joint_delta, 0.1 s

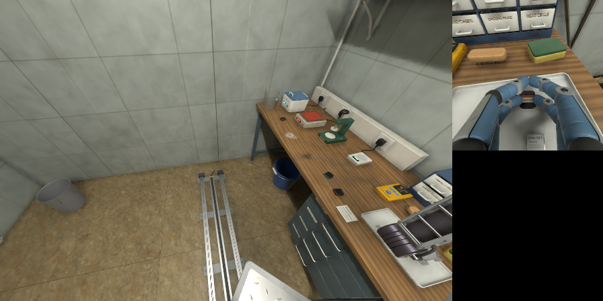R joints 23 62 123 32 -59 94, 723 -330 313, 45 -68 -57, -84 -55 -1, 0, tips 18 -4 147, 18 9 147, -18 16 147, -18 -17 147. Torso joints 491. Base. Camera 239 230 965, 61 35 -71, 50 -87 0

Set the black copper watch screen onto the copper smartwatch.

R499488508502503498500t500504498i500495498m500494498r500506498
